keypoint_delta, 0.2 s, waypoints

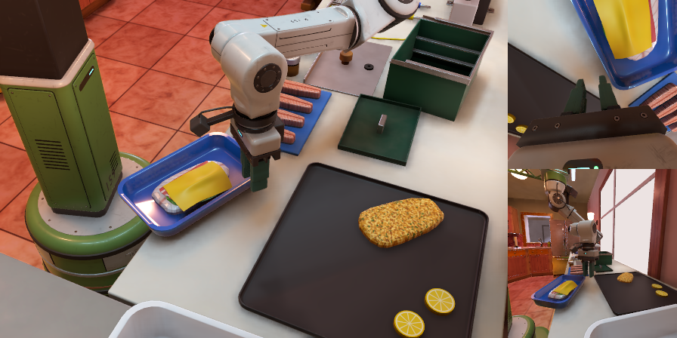R 3 630 637, 0 100 0, -40 0 91, 26. Base. Camera 1559, 0 69 72, 100 0 0

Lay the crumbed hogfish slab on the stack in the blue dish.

R460500490506500503494500497 B500500500
